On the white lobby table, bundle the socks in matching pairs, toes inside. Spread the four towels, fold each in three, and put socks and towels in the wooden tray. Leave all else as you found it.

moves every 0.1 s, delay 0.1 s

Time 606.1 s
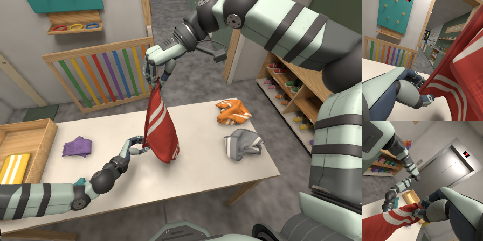C552 R484570331469594486415466460000t516531606i518544606m503540606r489539602e573542305 L465644329584534542544500410023t512479605i517443605m503445605r489444602e386592265 E490552

Lt500496500i500504500m500505500r500505500
Lt500495500i500504500m500505500r500505500
Lt500495500i500504500m500505500r500505500
Lt500495500i500504500m500505500r500505500
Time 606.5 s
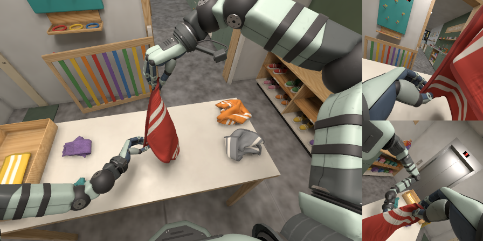C552 R484570331469594486415466460000t516531606i518544606m503540606r489539602e573542305 L465644329584534542544500410013t513474605i517448605m503450605r489450602e386592265 E490552

Lt500495500i500504500m500505500r500505500
Lt500495500i500505500m500505500r500505500
Lt500495500i500505500m500506500r500505500
Lt500494500i500505500m500506500r500505500
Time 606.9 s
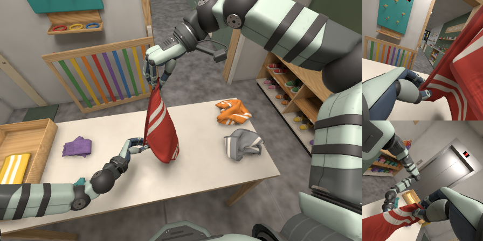C552 R484570331469594486415466460000t516531606i518544606m503540606r489539602e573542305 L465644329584534542544500410002t513469605i517452605m503456606r489456602e386592265 E490552

Lt500493499i500506499r500505500
Lt500494499i500506499
Lt500496498i500507498
Lt500494498i500505498m501504498
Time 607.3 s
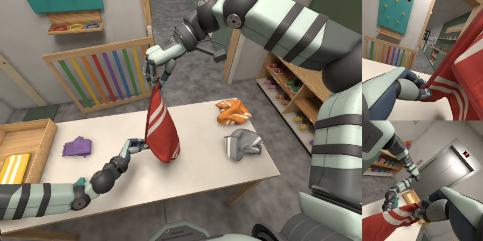C552 R484570331469594486415466460000t516531606i518544606m503540606r489539602e573542305 L465644329584534542544500410000t512469606i518455606m503458607r489461602e386592265 E490552

Lt501482494i499507497m501507496
Lt503471489i498512495m501509495
Lt504463482i498518491m502512493
hold
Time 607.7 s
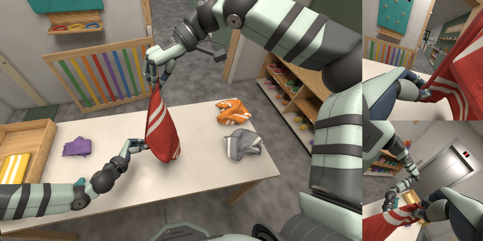C552 R484570331469594486415466460000t516531606i518544606m503540606r489539602e573542305 L465644329584534542544500410000t512468606i517456606m502460607r489462602e386592265 E490552

hold
hold
hold
hold
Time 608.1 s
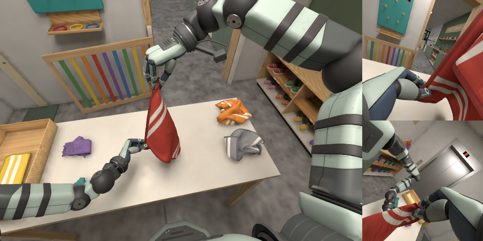C552 R484570331469594486415466460000t516531606i518544606m503540606r489539602e573542305 L465644329584534542544500410000t512467606i517456606m502460606r489462602e386592265 E490552

hold
hold
hold
hold
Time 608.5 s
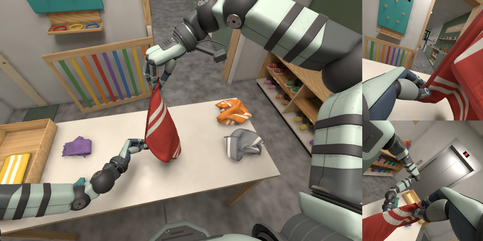C552 R484570331469594486415466460000t516531606i518544606m503540606r489539602e573542305 L465644329584534542544500410000t512467606i517456606m502460606r489462602e386592265 E490552

hold
hold
hold
R507504501500503501500 L491492499498502506500
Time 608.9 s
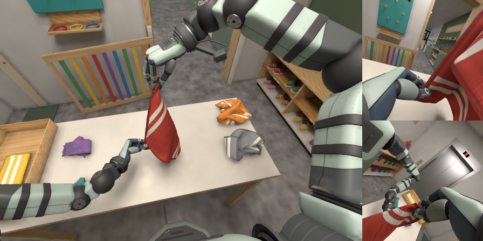C552 R484570331469594486415466460000t516531606i518544606m503540606r489539602e573542305 L465644329584534542544500410000t512467606i517456606m502460606r489462602e386592265 E490552

R513509504500506501500 L482486498495504512500
R517511505499508502500 L479483497494504515500
R516511505499508502500 L479483497494505515500
R516510505500508502500 L479483498494505515500
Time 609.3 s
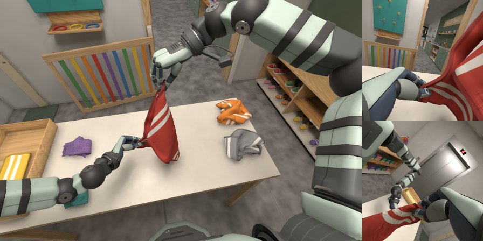C552 R489574333466593488412464468000t516531606i518544606m503540606r489539602e581546304 L458639329579550535540501408000t512467606i517456606m502460606r489462602e380577258 E490552

R515511506500508501500 L478482498494505515500
R514511504499507501500 L484480498498506515500
R513510503499506502500 L491478498503507515500
R514509503500506503500 L495476498505508516500
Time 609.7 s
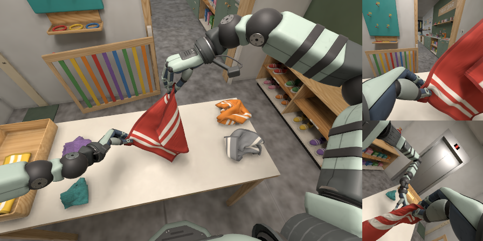C552 R494578335464593490410462476000t515531606i518544606m503540606r489539602e586549302 L450633328571565527533502406000t512467606i517456606m502460606r489462602e377568252 E490552

R514510502500506503500 L496475499505508516500
R513510502500506502500e513513496 L497475499505509515500e500486493
R513509502500506502500 L496475499505509515500
R512509502500505502500 L496475498506508515500
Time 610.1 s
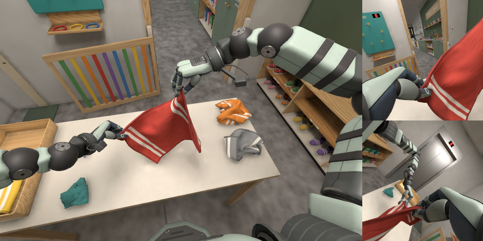C552 R499582337459591493410459485000t515531606i518544606m503540606r489539602e593554300 L447623328558578524520516403000t512467606i517456606m502460606r489462602e377561248 E490552

R512510502500505502500 L496475498506508515500
R513510503500506503500 L496475498505508515500
R513509503500506503500 L496476499505509515500m502510494
R513510502500506502500 L496475499506509515500
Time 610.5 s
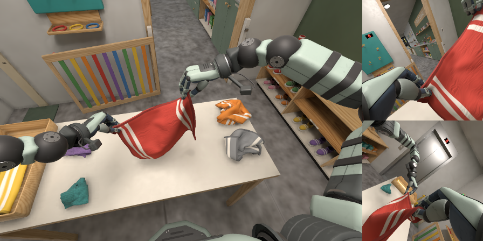C552 R504587338456590497411456492000t515531606i518544606m503540606r489539602e599558297 L445613328543587525504526403000t513467606i517456606m502461606r489462602e378554245 E490552

R512510502500506502500 L496475498506508515500
R512510502500506503500 L496476498505508515500
R513510502499506503500 L496476498505508515500
R513509503499506502500 L496476498505508515500
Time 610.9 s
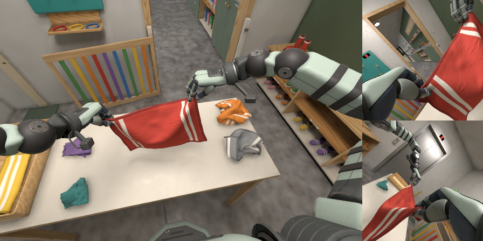C552 R509591340453588501412453500000t515531606i518544606m503540606r489539602e604562293 L443603328526592528485532407000t513467606i517456606m504460606r489462602e379548242 E490552

R511509502500506502500 L496477498505508514500
R507505501 L497485498503505509500
hold
Ri497480490
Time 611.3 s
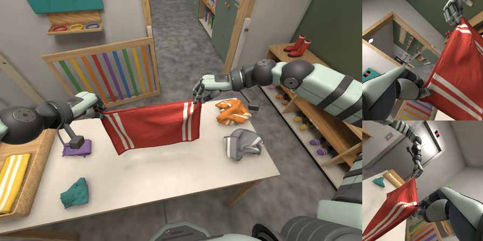C552 R513595341450587504414450507000t515531606i518544606m503540606r489539602e608565289 L441595328512594532469534411000t513467606i517455606m504460606r489462602e380544240 E490552

L499500500500500500500
R500500499
hold
hold
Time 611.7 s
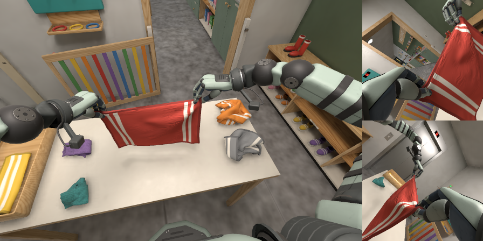C552 R514595342450587504414450507000t515531606i518545606m503541607r489539602e608565289 L441595328511594532469534411000t513467606i517455606m504460606r489462602e381543240 E490552

hold
hold
hold
hold
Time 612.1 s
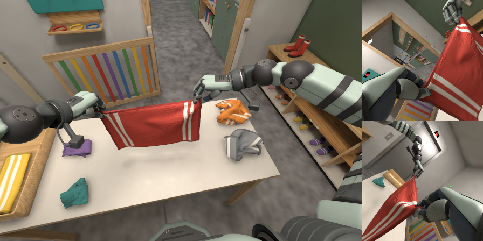C552 R513595341450587504414450507000t515531606i518545606m503541607r489539602e608565289 L441595328511594532469534411000t513467606i517455606m504460606r489462602e381543240 E490552

hold
hold
hold
hold
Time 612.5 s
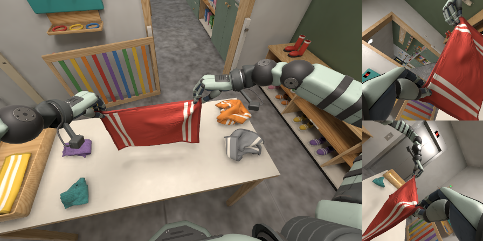C552 R513595341450587504414450507000t515531606i518545606m503541607r489539602e608565289 L441595328512594532469534411000t513467606i517455606m504460606r489462602e381543240 E490552

hold
hold
hold
hold
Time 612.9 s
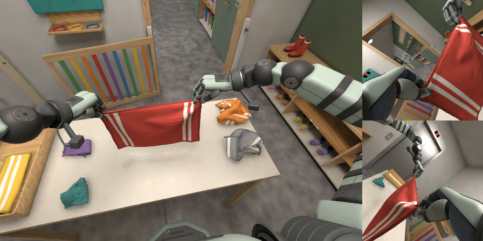C552 R513595341450587504414450507000t515531606i518545606m503541607r489539602e608565289 L441595328512594532469534411000t513467606i517455606m504460606r489462602e381543240 E490552

hold
hold
hold
hold
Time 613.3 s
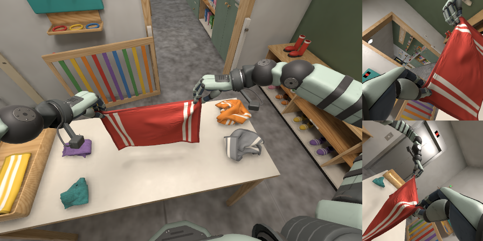C552 R513595341450587504414450507000t515531606i518545606m503541607r489539602e608565289 L441595328512594532469534411000t513467606i517455606m504460606r489462602e381543240 E490552

hold
hold
R501500497 L500500497500501500500
R502503490500500499500 L502504490499504501500
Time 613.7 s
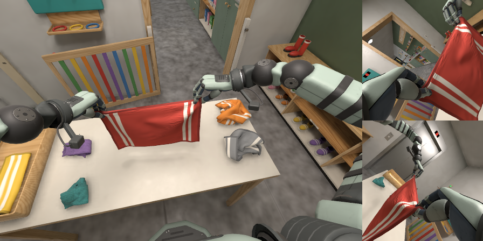C552 R513595341450587504414450507000t515531606i518545606m503541607r489539602e608565289 L441595328512594532469534411000t513467606i517455606m504460606r489462602e381543240 E490552

R504508481500500497500 L504509481498508501500
R505510477500500497500 L505511477498510502500
R504510476500500497500 L504511476498510502500
R504510477500500497500 L504511477497510502500
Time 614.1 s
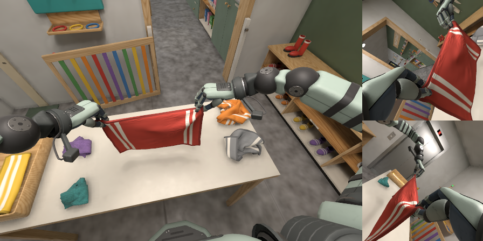C552 R515599334453588504412453507000t515531606i518545606m503541607r489539602e610566286 L442599321513595528458531415000t513467606i517455606m504460606r489462602e378547237 E490552

R505511477500500496500 L504511478497510501500
R505511477499500496500 L505511478497510502500
R505511477499500497500 L505511477497510502500
R505511477500500497500 L504511478497510502500
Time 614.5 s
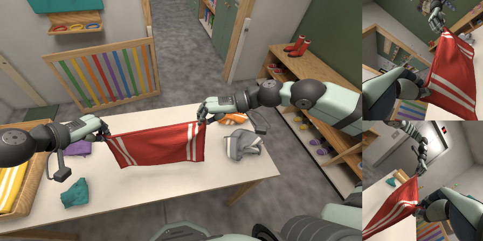C552 R517603325458591503410458507000t515531606i518545606m503541607r489539602e614568281 L444604312514596522446526420000t513467606i517455606m504460607r489462602e376552232 E490552

R505511477500500497500 L504512477497510502500
R504510478500500497500 L504511478497510502500
R504511479500500497500 L504511481497509501500e496516496
R503513486 L502513489498506501500e498514502
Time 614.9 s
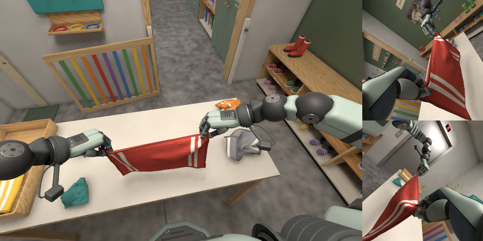C552 R519609315462592503408462507000t515531606i518545606m503541607r489539602e617570275 L446609302515598515433521429000t514466606i517454606m504460607r489462602e373559229 E490552

R502515495 L501516495498502501500e499510506
R501517500 L500517499498500502500e499505508
R500517502 L500517500498499502500e500504509
R499517506 L499516505498498502500
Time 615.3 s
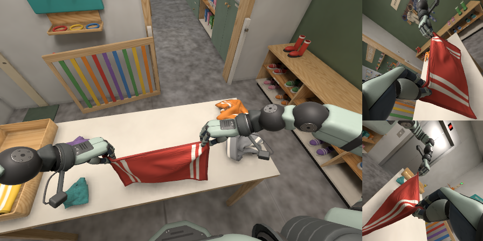C552 R519615313463593503408462507000t515531606i518545606m503541607r489539602e618571274 L447616300513598512431518430000t514466606i517454606m504460607r489462602e373562230 E490552

R498516512 L498515511498496502500
R497516515 L498515515498494502500
R497515516e493505514 L497515516498493502500
R497515516 L497516516498493502500
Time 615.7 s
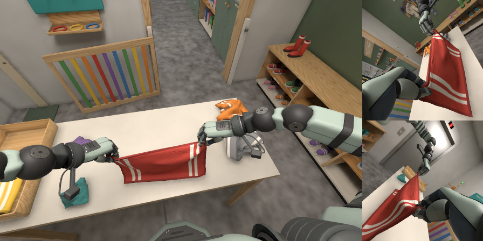C552 R518622318463593503408462507000t515531606i518545606m503541607r489539602e616572279 L446622305509599510435514425000t514466606i517454606m504460607r489462602e374560237 E490552

R497515515 L497515516498494502500
R498515515 L497514516499494501500
R498516516 L497515516498494501500
R496518518 L497517518497494502500
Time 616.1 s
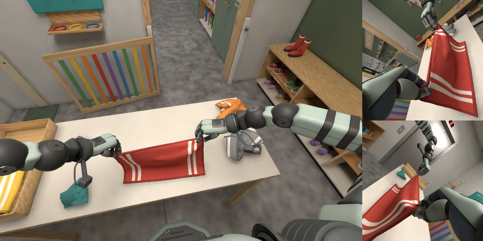C552 R517628325463593503408462507000t515531606i518545606m503541607r489539602e612573284 L444629312506600508442510419000t514466606i517454606m504460607r489462602e377557245 E490552

R496519521 L496519521497493502500
R496520522 L496521523496493502500
R496520522 L496520523496493502500
R495520522 L496519522496493502500
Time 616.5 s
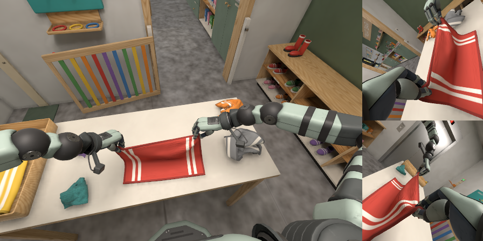C552 R515637334463593503408463507000t515531606i518545606m503541607r489539602e607575291 L443637321503600502450503413000t513466605i517454606m504460607r489462602e381556256 E490552

R495520522500501500500 L496520522497493502500
R496520521 L496520522497494501500
R496520522 L496520523496494501500
R495520522e480515515 L496520523496493502500
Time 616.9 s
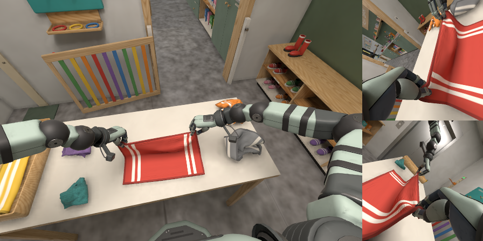C552 R513646344463593503408463507000t515531606i518545606m503541607r489539602e600578298 L441646331500600497459497409000t513466605i517454606m504460607r489462602e387558267 E490552

R495520522 L496519522497493502500
R496520522 L496520522497493502500
R496520521 L495520522496493502500
R495520522 L495520523496493502500
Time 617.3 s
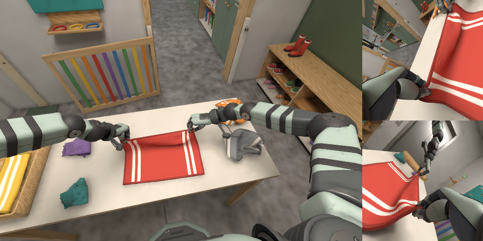C552 R512655354463593503408462507000t515531606i518545606m503540607r489539602e592585303 L439656340498600491468491406000t513466605i517455606m504460607r489462602e395561277 E490552

R495520521 L496519522496494502500
R496516519 L497516520497495501500
R497512515 L497512516497495501500
R497509514 L497510514497496501500
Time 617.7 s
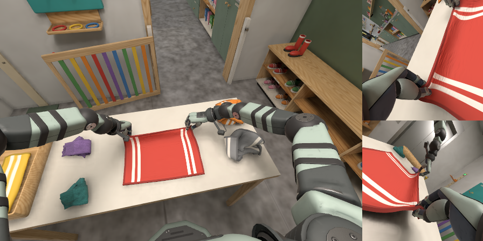C553 R510663363463593503408463507000t515531606i518545606m503540606r489539602e582591308 L438663349497599485477485404000t513466605i517455606m504460607r489462602e403567284 E490552

R497510513 L497509514498496501500
R497510514 L497510515498496501500
R497510513 L497509514497496501500
R498505508 L498506508
